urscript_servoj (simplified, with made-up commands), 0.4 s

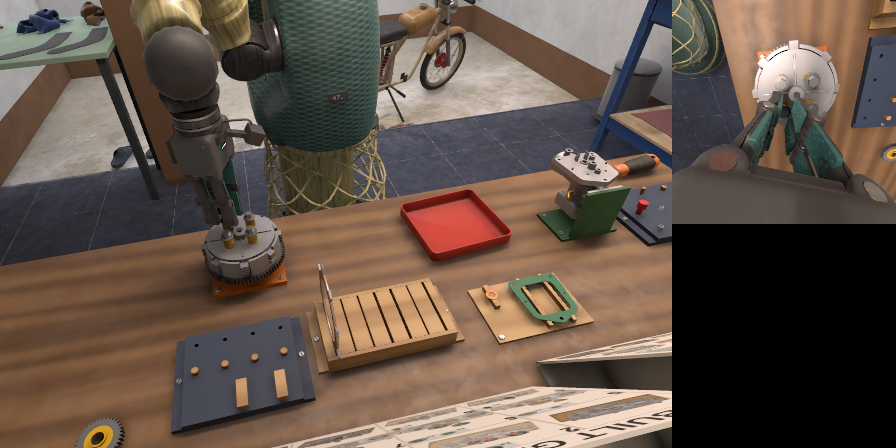R joints 157 16 0 104 -17 -54 118, 706 -342 115, 0 1 -100, 91 -42 0, 15. Torso joints 456. Base. Camera 1266 -307 529, -73 19 -65, 29 96 -4
servoj([2.7429, 0.2731, -0.0068, 1.8098, -0.2987, -0.9420, 2.0665])
rq_move(221)
set_torso([0.456])
set_base([0.000, 0.000, 0.0000])

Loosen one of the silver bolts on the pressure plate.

servoj([2.7412, 0.2465, -0.0277, 1.8142, -0.2695, -0.9251, 2.1291])
rq_move(255)
set_base([0.000, 0.000, -0.0001])
